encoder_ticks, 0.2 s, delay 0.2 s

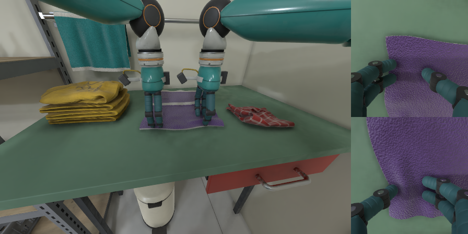R joints 76 34 -60 78 73 -93 53, 521 -88 879, 1 0 -100, 100 5 1, 35, tips 0 -26 146, 12 26 146, -12 26 147. L joints 94 35 -89 78 95 -73 -117, 509 55 879, 0 -2 -100, 100 3 0, 36, tips 0 26 145, 12 -27 146, -12 -27 146. Torso joints 482. Base. Head 0 30. Camera 198 0 1062, 87 0 -50, 0 -100 0
2918,2430,1362,2933,2883,994,2653,35,0,-26,146,12,26,146,-12,26,147,3122,2445,1032,2933,3135,1215,718,36,0,26,145,12,-27,146,-12,-27,146,482,0,0,2048,2047,2390

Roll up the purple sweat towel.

2924,2421,1361,2908,2884,996,2638,19,0,-17,146,12,19,146,-12,18,146,3121,2440,1033,2918,3131,1217,708,22,0,19,145,12,-19,146,-12,-20,146,481,0,0,2048,2046,2389
